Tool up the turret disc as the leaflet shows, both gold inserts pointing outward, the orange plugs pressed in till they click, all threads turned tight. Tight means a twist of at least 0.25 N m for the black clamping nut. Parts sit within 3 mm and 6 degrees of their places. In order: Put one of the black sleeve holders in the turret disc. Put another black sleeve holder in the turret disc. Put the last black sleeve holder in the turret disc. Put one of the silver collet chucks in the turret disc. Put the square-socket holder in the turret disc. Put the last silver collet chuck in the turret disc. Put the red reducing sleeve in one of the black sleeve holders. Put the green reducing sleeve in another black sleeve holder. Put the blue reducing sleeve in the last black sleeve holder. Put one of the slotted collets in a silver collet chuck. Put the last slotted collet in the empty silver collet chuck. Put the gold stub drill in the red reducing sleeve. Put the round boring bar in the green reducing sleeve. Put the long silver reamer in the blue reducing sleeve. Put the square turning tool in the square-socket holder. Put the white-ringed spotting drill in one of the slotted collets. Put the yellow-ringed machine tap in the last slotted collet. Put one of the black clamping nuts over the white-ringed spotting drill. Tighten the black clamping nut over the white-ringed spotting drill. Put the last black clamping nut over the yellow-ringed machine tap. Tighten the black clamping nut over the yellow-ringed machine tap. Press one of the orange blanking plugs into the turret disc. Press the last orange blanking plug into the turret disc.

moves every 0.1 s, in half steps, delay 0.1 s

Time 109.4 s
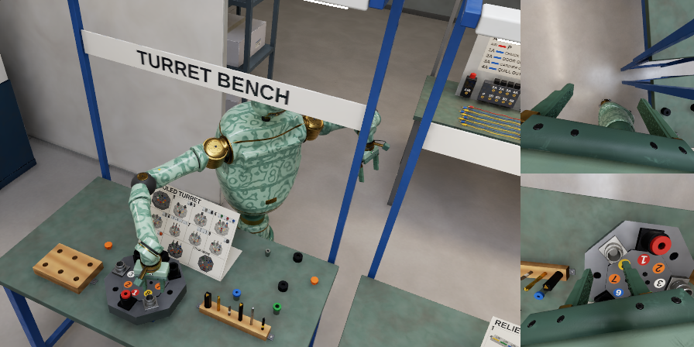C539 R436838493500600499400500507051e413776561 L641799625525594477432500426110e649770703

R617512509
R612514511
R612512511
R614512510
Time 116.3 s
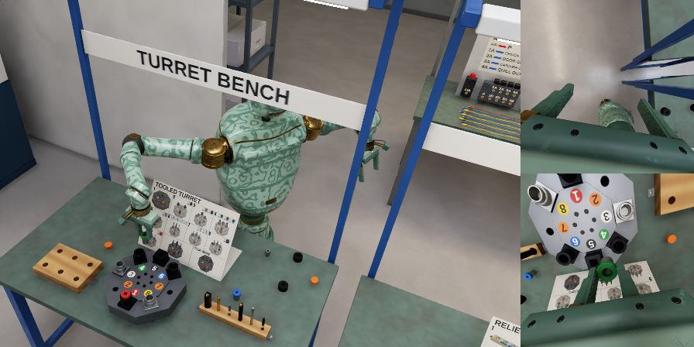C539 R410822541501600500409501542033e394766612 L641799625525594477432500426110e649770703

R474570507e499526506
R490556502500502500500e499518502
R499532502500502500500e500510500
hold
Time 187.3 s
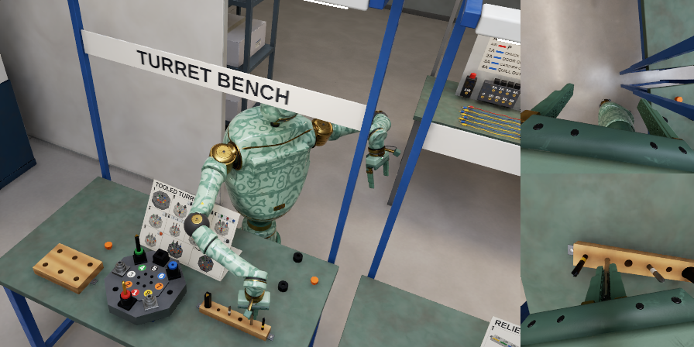C539 R519861485501600500400501502009e464791530 L650799616525594477432500427110e658771693

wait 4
R502500501
hold
hold
hold
R499472502
R499442502
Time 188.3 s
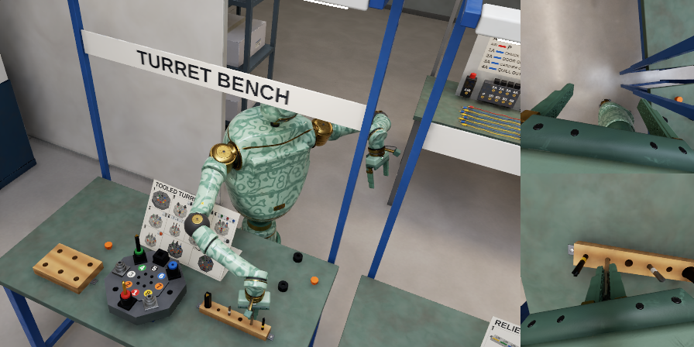C539 R519861485501600500400501502009e463790530 L650799616525594477432500427110e658771693

R493414505
R478406511
R454414523
R432428535
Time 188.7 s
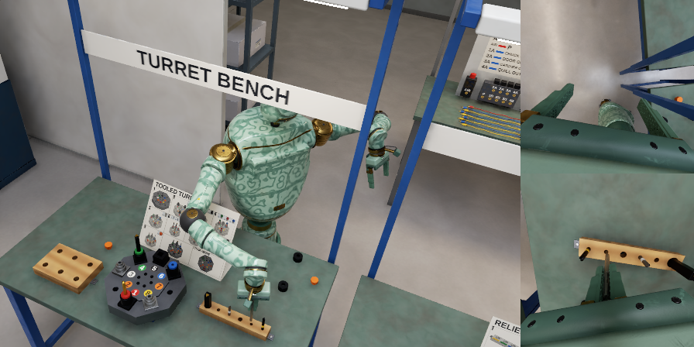C539 R517844486501600499400501502009e455782531 L650799616525594477432500427110e658771693

R417444543
R411456546
R407466549
R406468550
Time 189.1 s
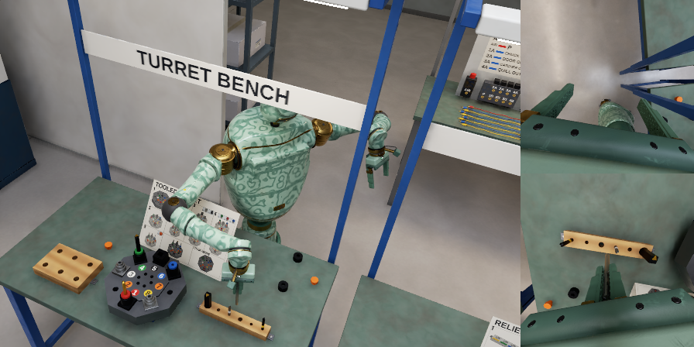C539 R500833495501600499400501502009e437777539 L650799616525594477432500427110e658771693

R406468550
R404468550
R404470550
R406468550
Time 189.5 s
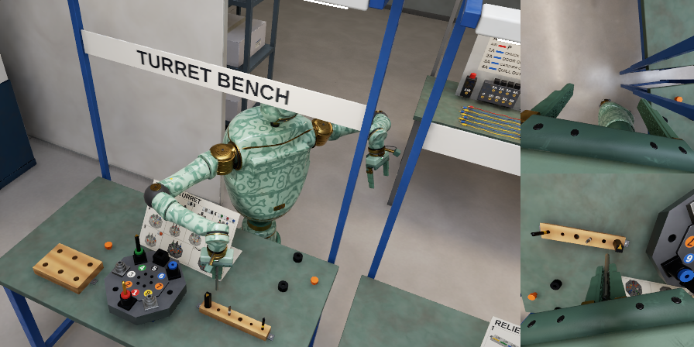C539 R480827505501600499400501502009e421773553 L650799616525594477432500427110e658771693

R407468549
R404468550
R404470550
R404472550501502503500e458496589
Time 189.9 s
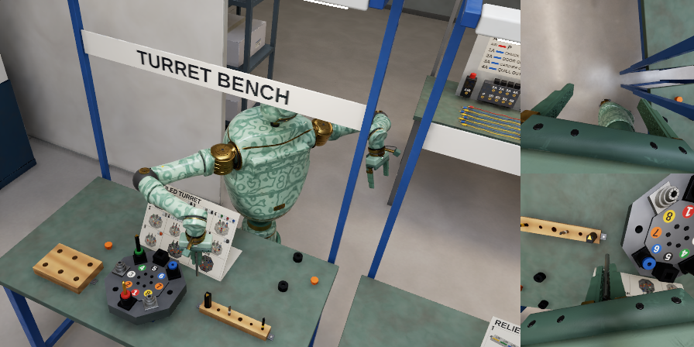C539 R461820515501600499400501502009e410769571 L650799616525594477432500427110e658771693

R410480548e467500586
R420494542502500501500
R444514530
R469528516
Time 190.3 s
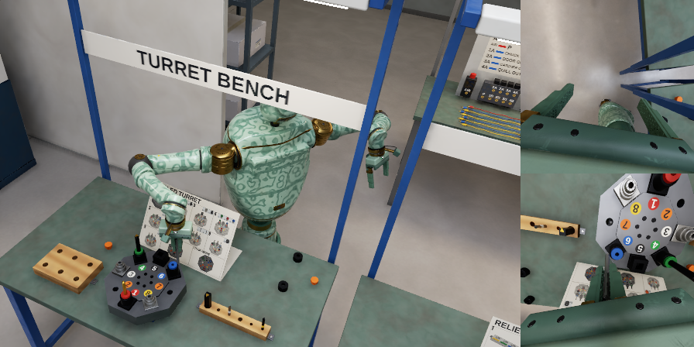C539 R444818524501600500400501502009e404769587 L650799616525594477432500427110e658771693

R488522505
R497508501
hold
hold
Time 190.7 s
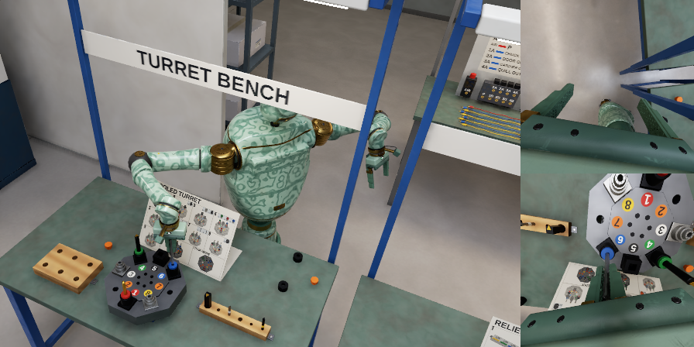C539 R441821526500600500400500502009e404770588 L650799616525594477432500427110e658771693

R499504502
R497508501
R497512501
R499514502
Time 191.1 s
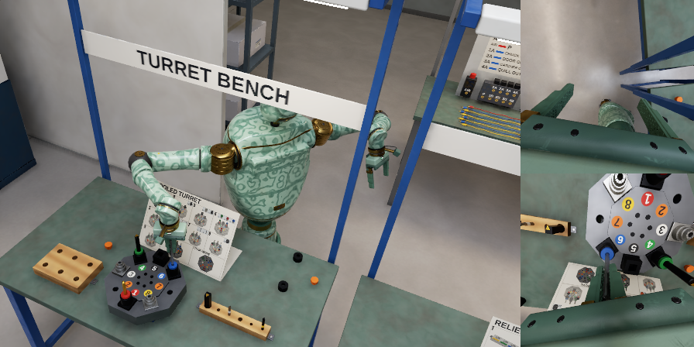C539 R441823526500600500400500502009e404770589 L650799616525594477432500427110e658771693

R502516501
R500518500
R500524500
R500530500
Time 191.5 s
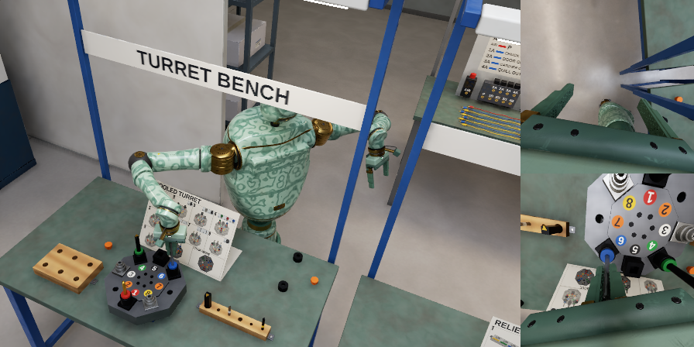C539 R441827526501600500400501502009e404770589 L650799616525594477432500427110e658771693

R499534502e500512500
R499534502
R500526500
R500518500
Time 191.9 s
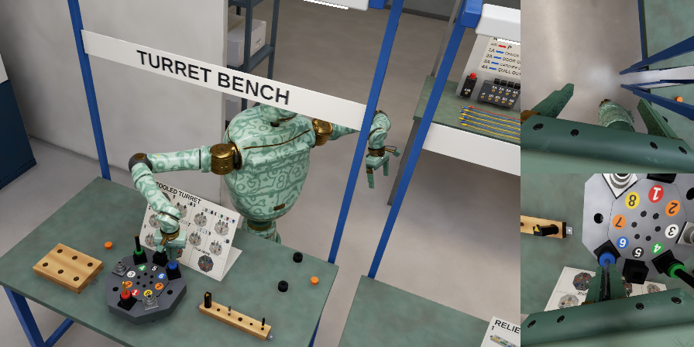C539 R441834526501600500400501502009e404772588 L650799616525594477432500427110e658771693

hold
hold
hold
R499500502501500498529
hold
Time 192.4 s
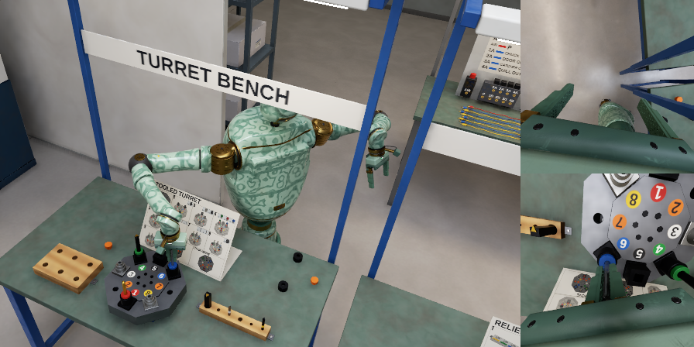C539 R441835526501600500400501502017e404772588 L650799616525594477432500427110e658771693

R502500501500500500500
hold
hold
hold
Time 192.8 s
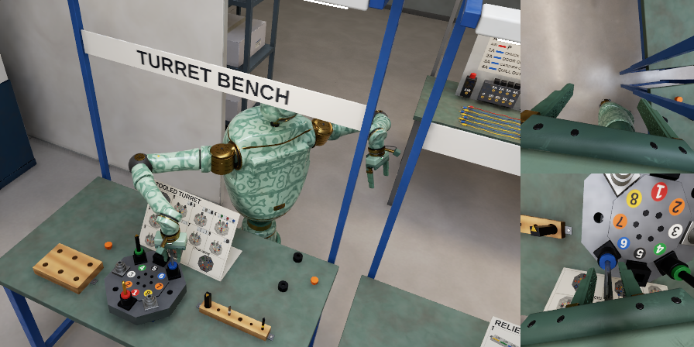C539 R441835526501600500400501502038e404772588 L650799616525594477432500427110e658771693

R498472499
R498442499
R500418500e499492502
R507414499500502500500
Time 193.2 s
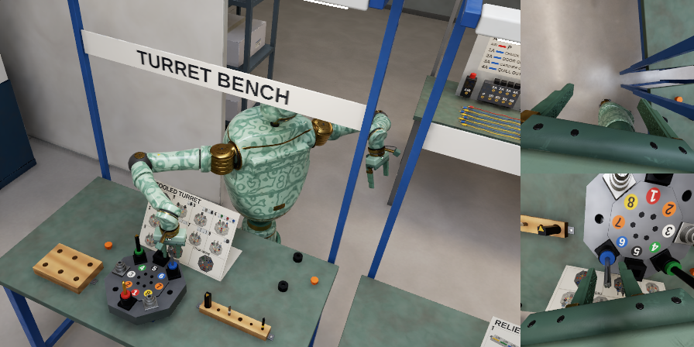C539 R441825526501600500400501502038e404771589 L650799616525594477432500427110e658770693

R532442481500510500500
R562484462502518501500
R580520449502520501500
R580540449500520500500
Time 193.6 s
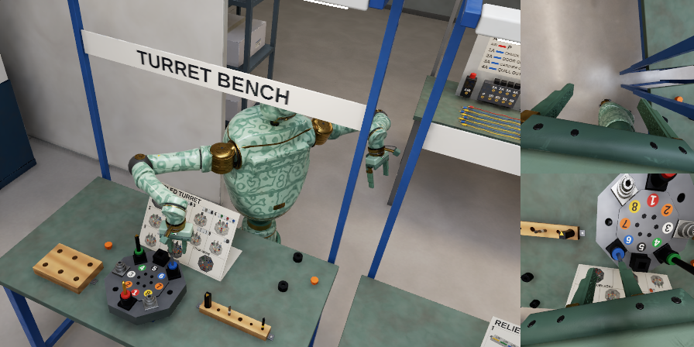C539 R452820519500600500401500512038e407769577 L650799616525594477432500427110e658770693

R579550451498520499500
R578554455498520499500
R575560455497520501500
R569566459497520501500
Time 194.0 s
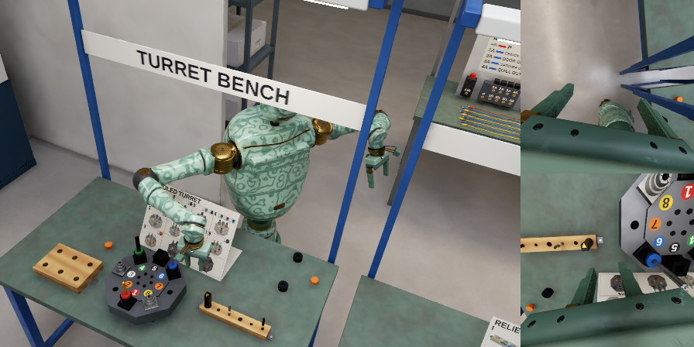C539 R468831509500600501404500527038e416771560 L650799616525594477432500427110e658770693

R553572467498520499500
R537574476498518499500
R520564488498512499500
R507550495498508499500
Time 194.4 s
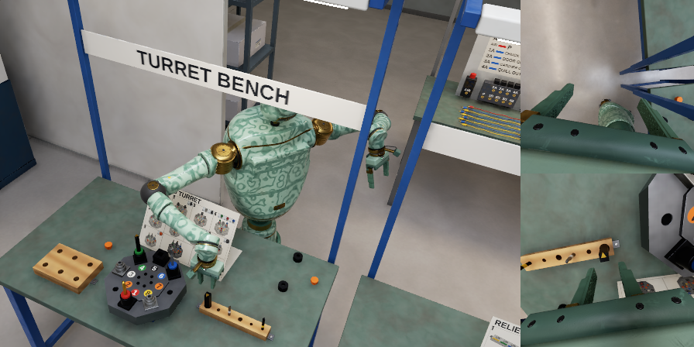C539 R477846504500600501408500538038e423776551 L650799616525594477432500427110e658770693

R501528498
hold
hold
hold
R498514499
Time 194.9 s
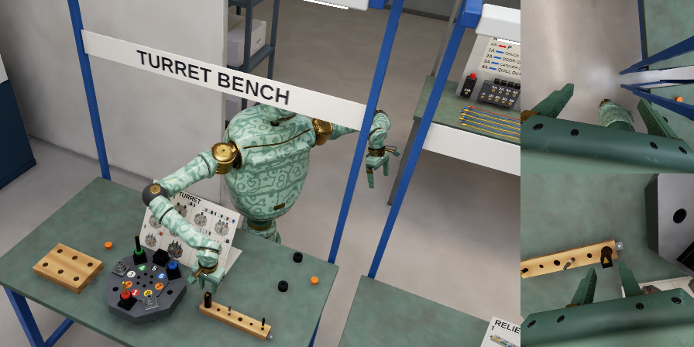C539 R477849504500600500408500540038e424777551 L650799616525594477432500427110e658770693

R497530496500502500500
R497544496
R499548497
R500546500
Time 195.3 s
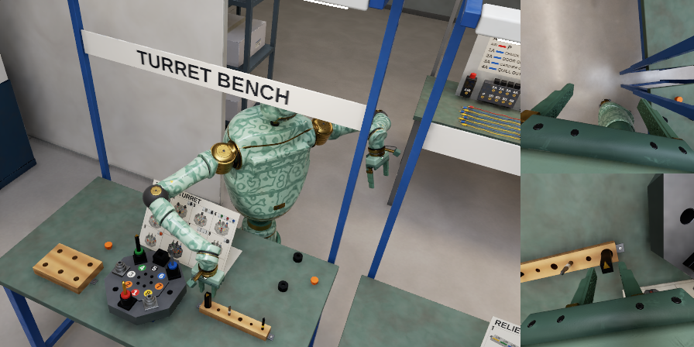C539 R477856503500600500409500541038e425779549 L650799616525594477432500427110e658770693

R500540500
R498534499
R497526501
R499514502
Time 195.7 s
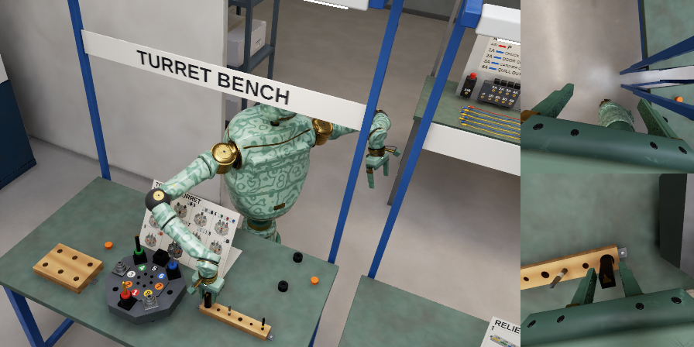C539 R477864503500600500409500541038e427781548 L650799616525594477432500427110e658770693

hold
hold
hold
R500498500500500500462
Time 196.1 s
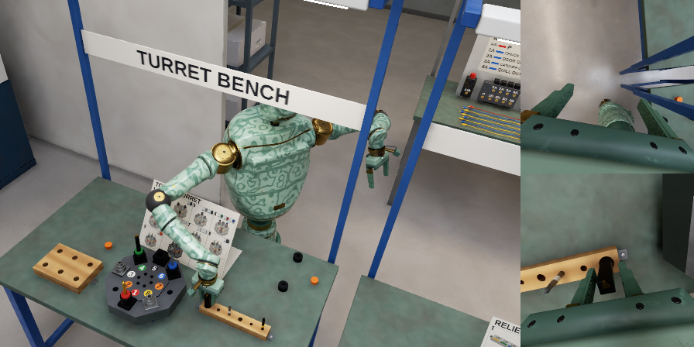C539 R477866503500600500409500541038e427782548 L650799616525594477432500427110e658770693

hold
hold
R500500500
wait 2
R500470500
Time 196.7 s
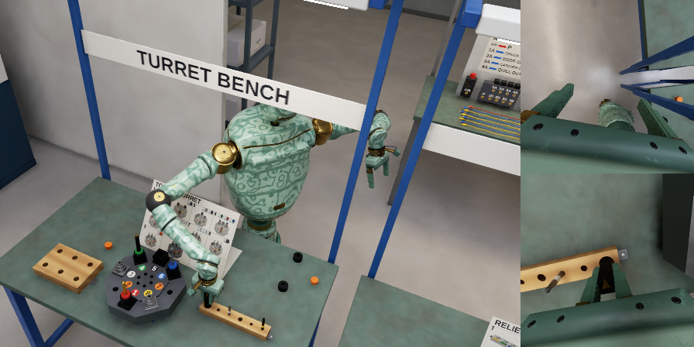C539 R477866503500600500409500541020e427782548 L650799616525594477432500427110e658770693

R500442500500496500500
R498428504498478499500
R494430511500456500500
R487442520500442500500
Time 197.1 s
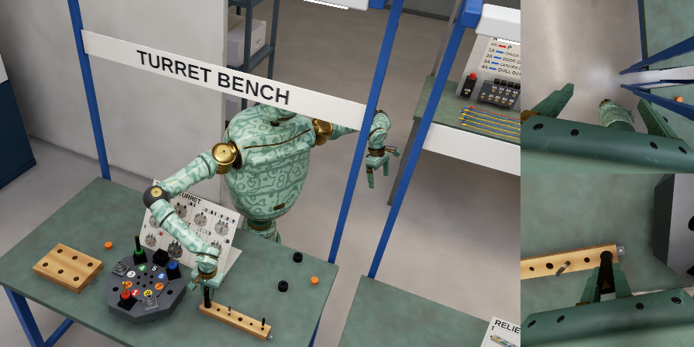C539 R476853504501600500404501526020e424778551 L650799616525594477432500427110e658770693

R480452530502438501500
R475464539502436501500
R473468543500434500500
R472470546500434500500
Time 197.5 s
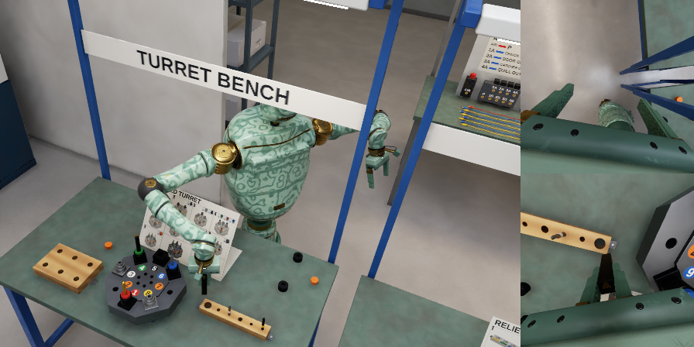C539 R472845511501600500402501480020e417774558 L650799616525594477432500427110e658770693

R471470543502436501500e471486543
R472466542502434501500e471488543
R473464540502434501500e473490544
R473460538500436500500e476486546
